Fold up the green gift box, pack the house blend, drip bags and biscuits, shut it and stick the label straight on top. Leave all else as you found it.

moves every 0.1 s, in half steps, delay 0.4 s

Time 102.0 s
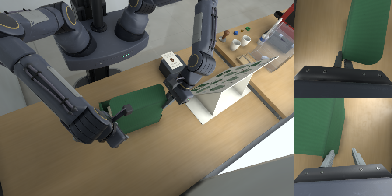C559 R502662303532591527565500424048e424590335 L542662332463591479449500586007e568580418

hold
hold
hold
hold
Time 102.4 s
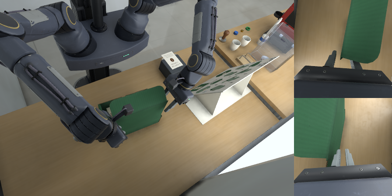C559 R502662303532591527564501423004e424590336 L542662332464591478447500585047e568580418

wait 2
R481492495501508497500 L534500518498514501500
R463484490500516496530 L562502539498524501500
R452480486502520495500 L554514566498520501500
R454480489502518495500 L514526583499508503532
R451480486502520495500 L480546585499502503500
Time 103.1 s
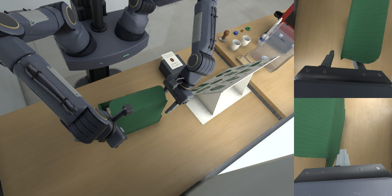C559 R502661303532591527564500423000e423590336 L542662332464591478448500585054e569580419

R451480486503520497500 L455562574500500504500
R452480490503520497500 L445572559500500504500
R454482500503520497500 L449576548499500503500
R462482518502518495500 L460566528497500503500
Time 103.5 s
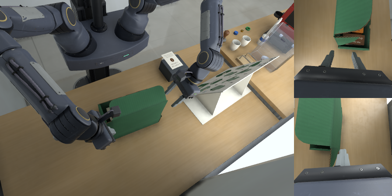C559 R493658300539589524553499415004e414586340 L550666346460590481458500591054e575579429

R471486534502516495500 L472556512
R492504536 L487536501
R506524528500504500500 L496522502
R517536519 L501516502
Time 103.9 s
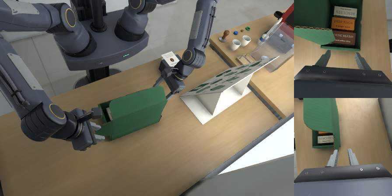C559 R483654298545587519540500408030e406581346 L539681357458589481458500591086e577581429

R519534514 L501514502
R514522507 L501510502
R506508504
hold
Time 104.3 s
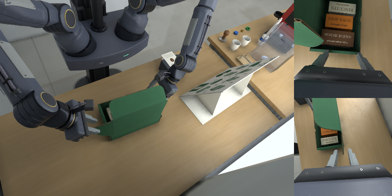C559 R482656305547587517534500406030e404579348 L537688357457588480458500591086e578585426

hold
R500498500500500500470
hold
R499498503
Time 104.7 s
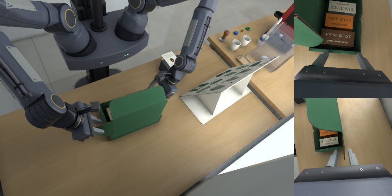C559 R484660306547587517534500406030e405580347 L537688357457588480458500591086e578585426

hold
hold
hold
hold
hold
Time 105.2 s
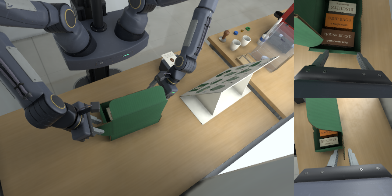C559 R484660306547587517534500406015e404580347 L537688357457588480458500591086e578585426

R500498504501508502500
R499498509501522502500
R499498513500534500500
R498498516500540500500
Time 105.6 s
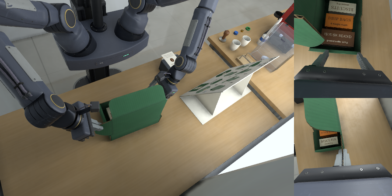C559 R484660306547587516534499406002e404580347 L537688357457588480458500591086e578585426

R499498518503540501500
R501498517503540501500
R502498519501540502500
R503498518501540502500
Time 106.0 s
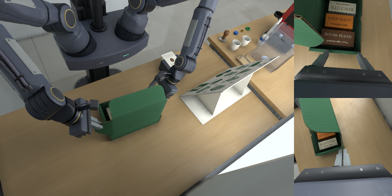C559 R484660307550586506513499401002e403575352 L537688357457588480458500591086e578585426

R503498518501540502500
R505498517503540501500
R505498517503540501500
R507500517503540501500
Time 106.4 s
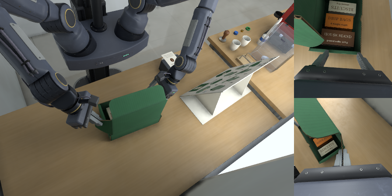C559 R484660310550586491484499401002e405568360 L537688357457588480458500591086e578585426

R506500515501538502500
R509500516501540502500
R511498515503540501500
R511498515503540501500
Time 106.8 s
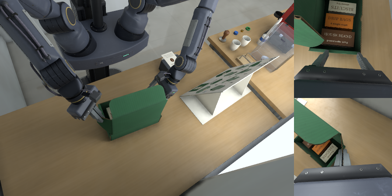C559 R485660313545586478457500410002e411561366 L537688357457588480458500591086e578585426

R512500512503540501500
R512500512501540502500
R514500512500540500500
R513500510500540500500e554492520
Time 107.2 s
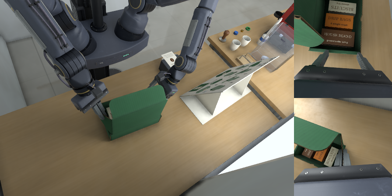C559 R486660316537586466432500426002e420556372 L537688357457588480458500591086e578585426

R514500507502538499500e548496514
R514502507503538501500
R514500507501538502500
R516500506500538500500
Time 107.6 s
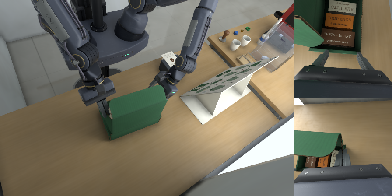C559 R489660318525586456414500449002e432553379 L537688357456588480458500591086e578585426

R509500505502522499524
R498500501502492499500
R488502498501468502500
R486500497501458502500
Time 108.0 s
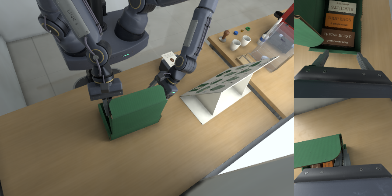C559 R491660319512586451403500475002e443553382 L537688357456588480458500591086e578585426

R485500496500458500500
R484500494500458500500
R487500495502458499500
R488498492502458499500
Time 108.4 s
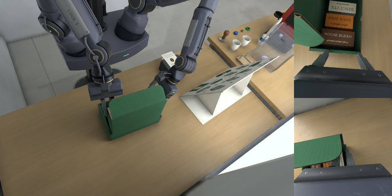C559 R490660319519586453408500462026e438553380 L537688357456588480458500591086e578585426

R487498490500460500500
R489498489498460501500
R487492495501462502500
R480478498501464502500
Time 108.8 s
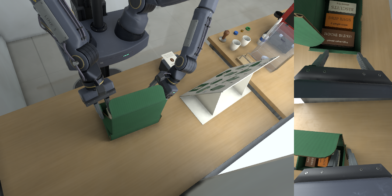C559 R487660317532587462423500436026e425555375 L537688357456588480458500591086e578585426

R477470503501464502500
R480470504499464503500
R482474499499462503500
R485478491501462502500
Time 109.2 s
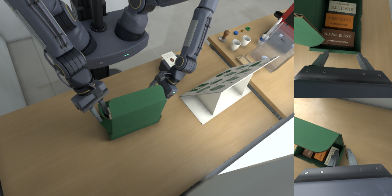C559 R485658315540587472443500418026e414558371 L537688357456588480458500591086e578585426

R487486486502462504528
R493496479500462504500
R498504475499462503500
R500510474501462502500
